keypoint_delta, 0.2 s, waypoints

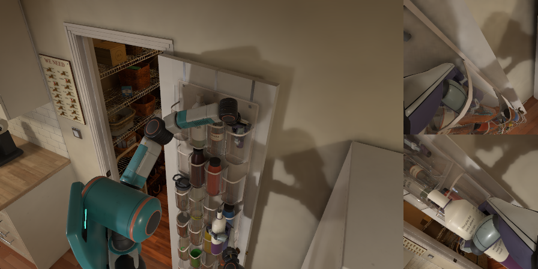R 79 991 775, -74 -2 67, 67 0 74, 45, tips 15 16 121, 21 86 123, 4 66 123, -12 72 120, -28 92 103. L 183 671 964, 0 100 0, -58 0 -82, 6, tips 16 -28 122, 16 -66 123, 7 -33 70, -8 -29 64, -17 -31 56. Camera 2395, 1 55 83, 100 -2 0

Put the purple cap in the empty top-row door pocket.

R500500500510500511490500489t501528495i499481500m501488496r500496500l500500500 L501513502502498499494500489t501482494i502518495m500500500r500500499l500500501
